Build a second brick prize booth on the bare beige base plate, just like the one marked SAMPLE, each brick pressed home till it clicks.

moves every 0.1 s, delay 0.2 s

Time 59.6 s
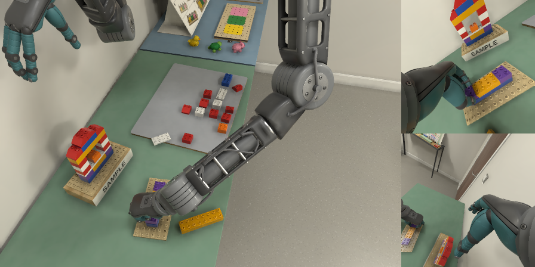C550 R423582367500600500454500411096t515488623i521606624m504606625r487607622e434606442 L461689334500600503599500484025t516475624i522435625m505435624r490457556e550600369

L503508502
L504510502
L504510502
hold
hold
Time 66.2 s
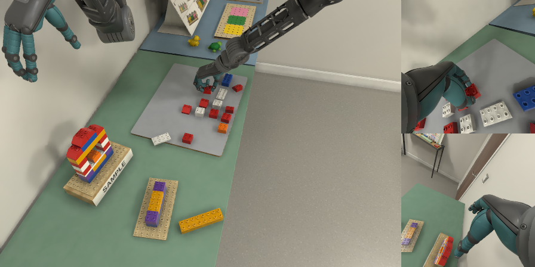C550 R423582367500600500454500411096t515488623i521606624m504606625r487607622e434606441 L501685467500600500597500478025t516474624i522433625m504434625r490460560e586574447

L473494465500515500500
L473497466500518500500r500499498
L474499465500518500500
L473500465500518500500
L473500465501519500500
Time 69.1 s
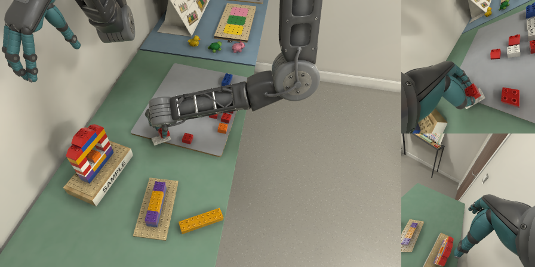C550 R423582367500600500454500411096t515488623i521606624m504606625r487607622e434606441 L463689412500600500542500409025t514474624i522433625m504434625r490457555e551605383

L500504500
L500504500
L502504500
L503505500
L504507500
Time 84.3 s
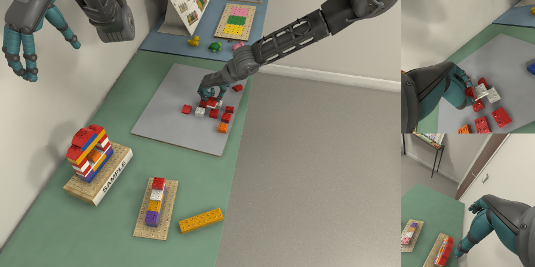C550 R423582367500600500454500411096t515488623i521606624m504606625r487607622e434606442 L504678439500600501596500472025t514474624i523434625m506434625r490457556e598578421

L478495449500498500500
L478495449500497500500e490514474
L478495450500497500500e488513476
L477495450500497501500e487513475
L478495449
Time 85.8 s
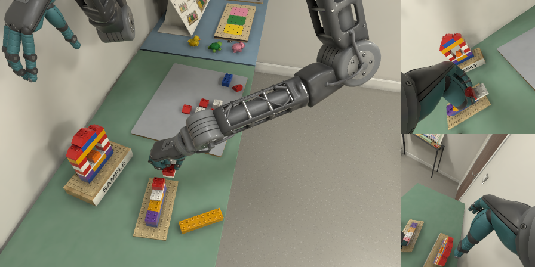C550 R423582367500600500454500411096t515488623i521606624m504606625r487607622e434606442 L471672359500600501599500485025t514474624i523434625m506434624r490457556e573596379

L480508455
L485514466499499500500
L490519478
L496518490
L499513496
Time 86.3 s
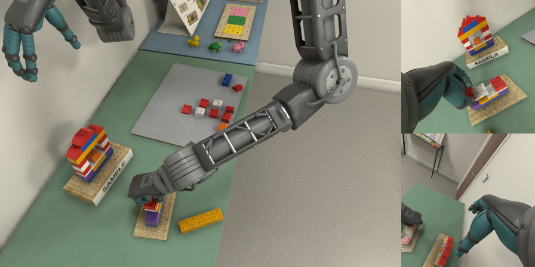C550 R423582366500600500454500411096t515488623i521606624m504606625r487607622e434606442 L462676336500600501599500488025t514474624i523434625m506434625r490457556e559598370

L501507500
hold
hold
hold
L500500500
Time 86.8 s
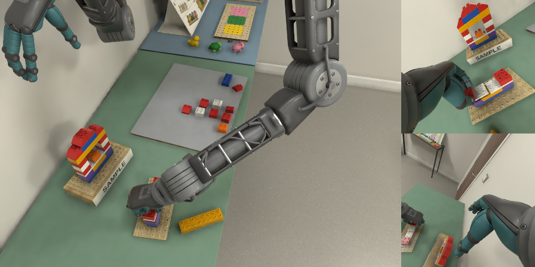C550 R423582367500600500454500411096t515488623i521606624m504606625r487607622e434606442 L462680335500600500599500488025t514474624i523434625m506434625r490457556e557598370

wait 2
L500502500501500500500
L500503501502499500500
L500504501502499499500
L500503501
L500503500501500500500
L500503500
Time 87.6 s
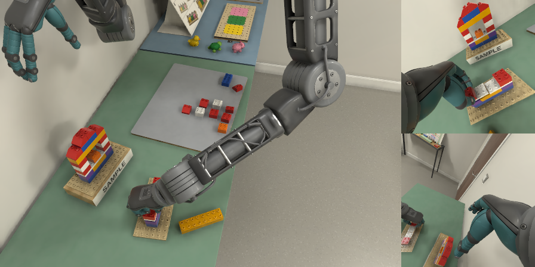C550 R423582367500600500454500411096t515488623i521606624m504606625r487607622e434606442 L462682335501600503599499489025t514474624i523434625m506434625r490457556e556599370

L501505501
L502507503
L503510505
L504512506
L505514507
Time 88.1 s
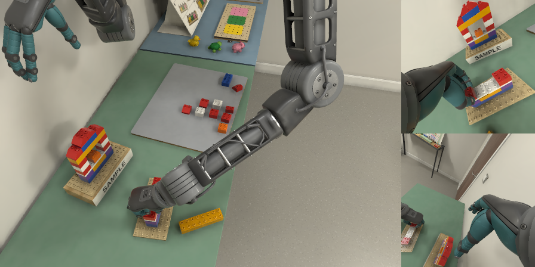C550 R423582366500600500454500411096t515488623i521606624m504606625r487607622e434606442 L462683335500600503599500489025t514474624i523435625m506434624r490457556e556599370

L506515509
L506515508
hold
hold
L503507504t503479494i499511497m500509497
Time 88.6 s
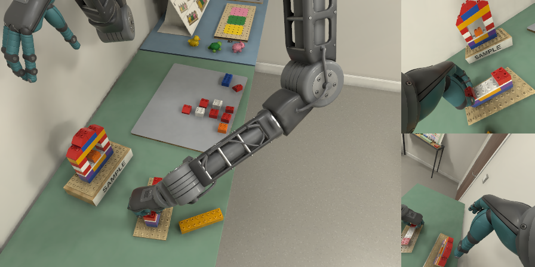C550 R423582366500600500454500411096t515488623i521606624m504606625r487607622e434606442 L462684335499600503599501490025t514474624i523435625m506434624r490457556e556599370

L501501501t500499500i500500501m500501500
L500500500t500502500i500498500m500498500
L500500500t500504500i500496500m500496500
L500495500t500507499i500493499m500492500r500501502
L501489502t501506500i500492500m500492501r500501505
L507483510t501502500i500496500m500497501r500501505
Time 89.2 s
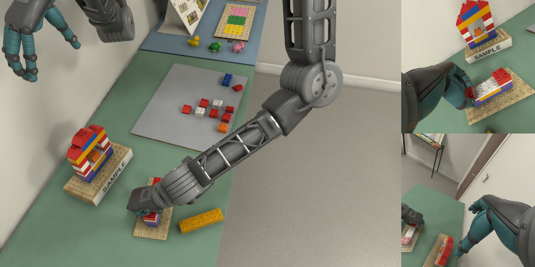C550 R423582367500600500454500411096t515488623i521606624m504606625r487607622e434606442 L462683335501600503599500489032t514478624i523431625m506431624r490457556e555599370

L515482521r500501505
L523487534500501500500t501498500r500501505
L528493542500502500500r500501505
L530497546500502500500r500501503
L530499546499502500500
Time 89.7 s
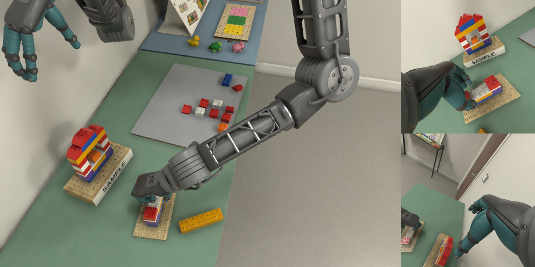C550 R423582367500600500454500411096t515488623i521606624m504606625r487607622e434606442 L467676343501600503599500489040t515481624i523426625m506426625r490459563e566597373

L530500547499503500500
L531500547500503500500e532487522
L531500546500503500500e530486522
L530500546
L530500546500502500500
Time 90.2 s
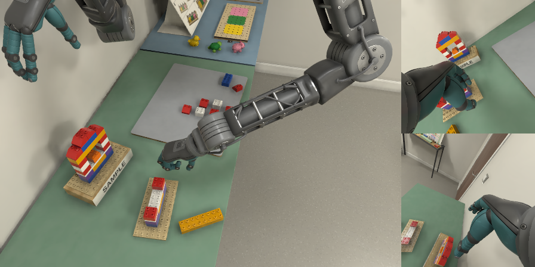C550 R423582367500600500454500411096t515488623i521606624m504606625r487607622e434606441 L484675371501600502599500484040t515481624i523426625m506426625r490460566e587590387

L531500547500503500500
L531500547500503500500
L530500547500503500500
L530502546
L531504546499502500500
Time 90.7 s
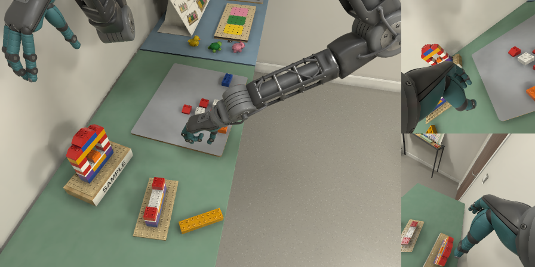C550 R423582367500600500454500411096t515488623i521606624m504606625r487607622e434606441 L499674396500600501598500480039t515481624i523426625m506426625r490460566e599580397

L530508545499502500500e512484526
L527512541500502500500e508488524
L520518530
L513521519500501500500
L506519510
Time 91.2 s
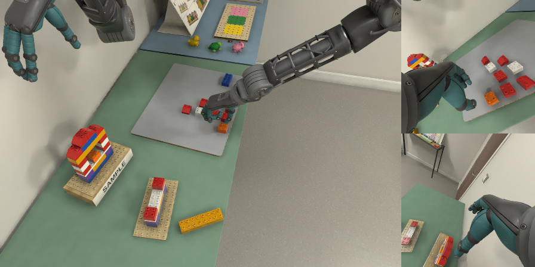C550 R423582367500600500454500411096t515488623i521606624m504606625r487607622e434606441 L513678419500600501597500477040t515481624i524426625m506426625r490460566e605572409

L502513503
L500507500
hold
hold
hold
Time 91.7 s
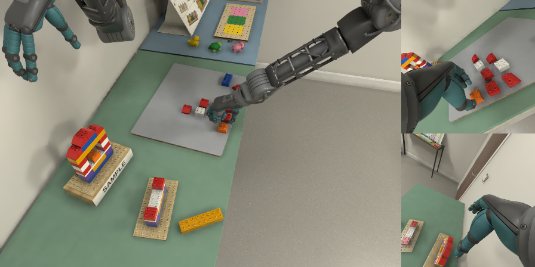C550 R423582367500600500454500411096t515488623i521606624m504606625r487607622e434606441 L516685422500600500597500476039t515481624i524426625m506426625r490460566e603575410

L500504500
L501510500
L500515500
L500517500
L499514501
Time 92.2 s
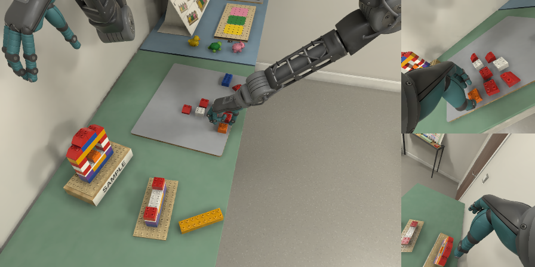C550 R423582367500600500454500411096t515488623i521606624m504606625r487607622e434606441 L516688423500600500597500476039t515481624i524426625m506426625r490460566e602576409

L500509500t500496501i500505500m500505500
L500505500
Lt500496500i500505500m500505500
L500501500t500495500i500505500m500505500
Lt500495500i500505500m500505500
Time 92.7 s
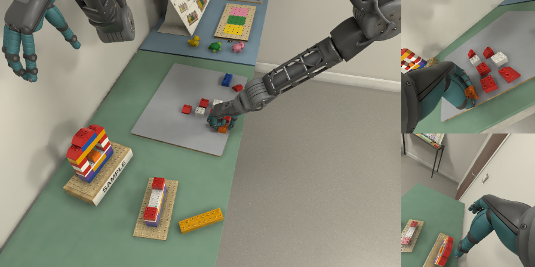C550 R423582367500600500454500411096t515488623i521606624m504606625r487607622e434606441 L516693423500600500597500476032t515478625i524430625m506431625r490460566e599580408

Lt499500500i500502500m500501500
Lt501485496i499506498m500507497r500500499
Lt503469489i498513496m500514494r500500497
Lt505458482i498519493m499519491
L500497500t504460482i498520493m499519491r500500497
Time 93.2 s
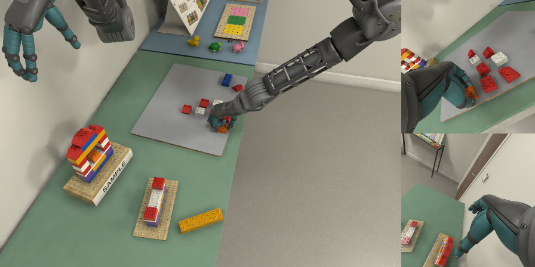C550 R423582367500600500454500411096t515488623i521606624m504606625r487607622e434606441 L516693423500600500597500476027t515476624i523433625m506434625r490460565e599580408

L500492500t504460482i497521492m499521490r500500497
L499484498
L496477495r500500497
L489475485
L480479472500499500500r500499497
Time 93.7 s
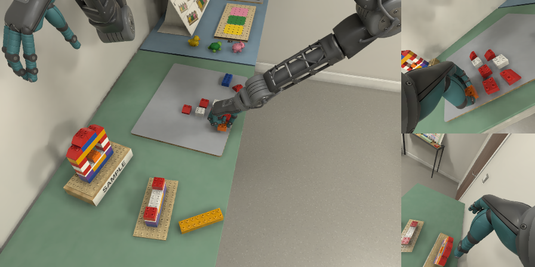C550 R423582367500600500454500411096t515488623i521606624m504606625r487607622e434606441 L515687422500600500597500476025t515474624i522433625m505434625r490460560e602577408

L473484462499498500500
L469488458500498500500
L468490458500498500500i499522492r500499499e486515482
L468491456500498501500e485516482
L469491458500498501500
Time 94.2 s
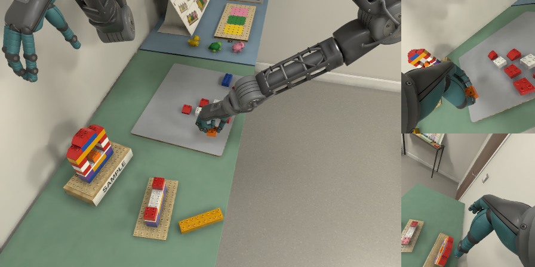C550 R423582367500600500454500411096t515488623i521606624m504606625r487607622e434606442 L502679403500600500598500478025t515474624i523433625m505434625r490459557e599580400

L470492457500498500500r500499499
L469491457500497500500
L468492457500497500500
L469492457500498500500
L469491457500498500500
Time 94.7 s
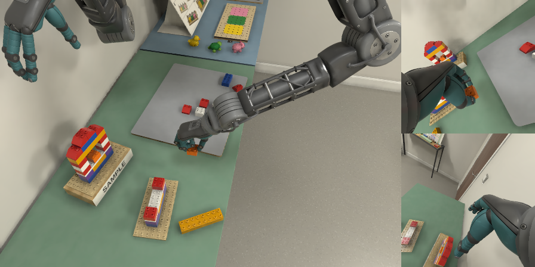C550 R423582367500600500454500411096t515488623i521606624m504606625r487607622e434606441 L487675380500600500598500483025t515474624i525434625m506434625r490457556e589589390

L469492457500498500500
L468494457500497500500e469513484
L469498457e467513485
L471502459499498501500
L476509466
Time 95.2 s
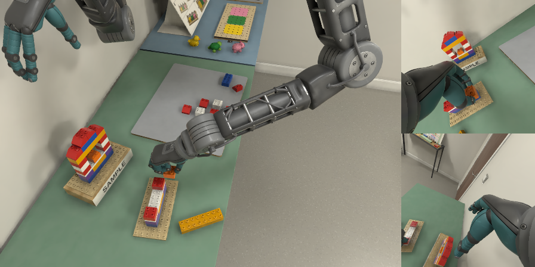C550 R423582367500600500454500411096t515488623i521606624m504606625r487607622e434606442 L471672357500600500599500486025t515474624i525434625m506434625r490457556e574596379

L483516476500499500500
L490518487
L496515495
L500509499
L501504500
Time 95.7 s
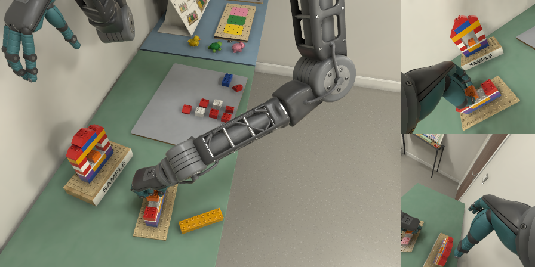C550 R423582367500600500454500411096t515488623i521606624m504606625r487607622e434606441 L463679345500600500599500488025t515474624i525434625m506434625r490457556e562599374

hold
hold
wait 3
L500503501
L500505502501501500500
L500505502
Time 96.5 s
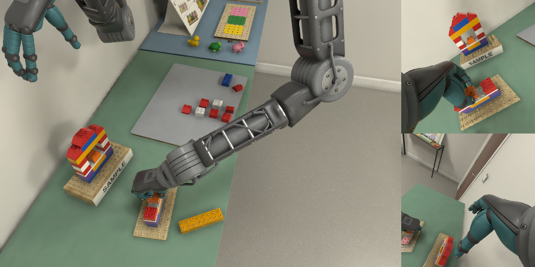C550 R423582367500600500454500411096t515488623i521606624m504606625r487607622e434606441 L463680345500600500599500488025t515474624i525434625m506434625r490457556e562599374

L500504500
L500503500
L500504500
L501506501
L502508502
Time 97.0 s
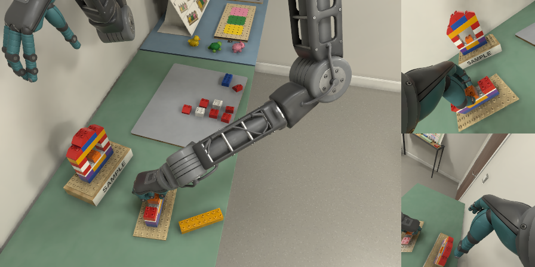C550 R423582367500600500454500411096t515488623i521606624m504606625r487607622e434606441 L463682346500600501599500487025t515474624i525434625m506434625r490457556e561599374

L503509502
L503509502
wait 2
L502504501t504469488i497516495m500515494
L500500500t501489498i499506499m500505499
L500500500t500501500i500499500m500499500
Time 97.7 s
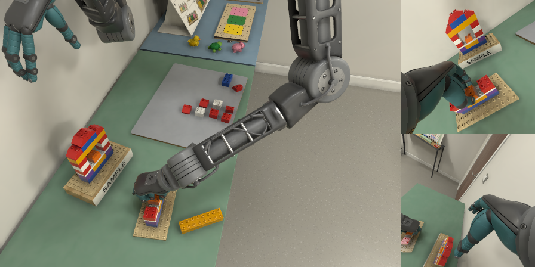C550 R423582366500600500454500411096t515488623i521606624m504606625r487607622e434606442 L463684346499600501599501487025t515474624i525434625m506434625r490457556e561600374

L500499500t500503500i501497500m499497500
L500495500t500504500i500495500m500495500
L501488502t500506500i500492500m500492500r500502504
L504480510i499495500m501495500r500503506
L507476521t500502500i499498500r500502508
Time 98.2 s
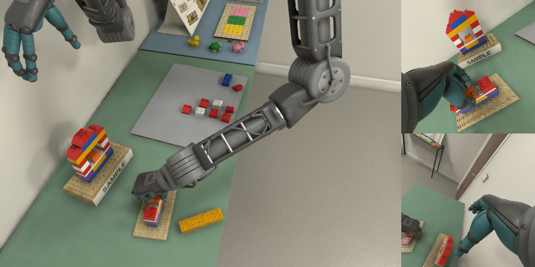C550 R423582367500600500454500411096t515488623i521606624m504606625r487607622e434606441 L463682346500600501599500487034t515478624i525430625m506430625r490457556e562599374

L513481535500501500500t500499500
L516488546r500500504
L518496552500502500500
L518500552
L518503552500502500500
